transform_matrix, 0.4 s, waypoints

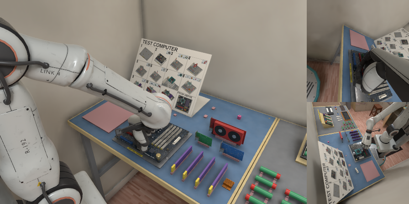R 397 130 27, -1 0 -100, 28 96 0, 0, tips 24 56 155, 26 75 157, 9 61 105, -14 57 93, -31 55 84. Base. Camera 65 -424 667, 49 67 -56, 79 -61 -4
matrix: -0.960 0.281 -0.007 0.397 0.281 0.960 0.000 0.130 0.007 -0.002 -1.000 0.027; gripper: 0.000; thumb: 0.024 0.056 0.155; index: 0.026 0.075 0.157; middle: 0.009 0.061 0.105; ring: -0.014 0.057 0.093; little: -0.031 0.055 0.084
base: 0.000 0.000 0.000

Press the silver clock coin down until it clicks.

matrix: -0.960 0.281 -0.007 0.396 0.281 0.960 0.000 0.130 0.007 -0.002 -1.000 0.015; thumb: 0.026 0.063 0.152; index: 0.028 0.068 0.153; middle: 0.009 0.061 0.101; ring: -0.014 0.057 0.090; little: -0.030 0.056 0.081
